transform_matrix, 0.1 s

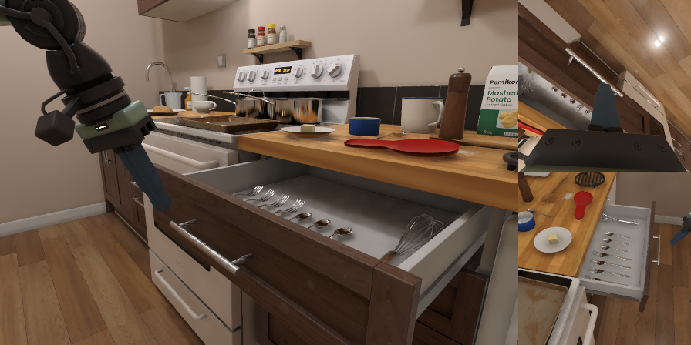R 215 -15 880, 40 -2 -92, -53 81 -26, 0. Camera 62 -409 1027, 63 73 -25, 76 -65 0
matrix: -0.743 -0.534 0.403 0.215 -0.592 0.805 -0.025 -0.015 -0.311 -0.257 -0.915 0.880; gripper: 0.000

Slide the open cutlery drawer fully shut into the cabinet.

matrix: -0.820 -0.407 0.402 0.211 -0.455 0.890 -0.027 -0.023 -0.347 -0.205 -0.915 0.864
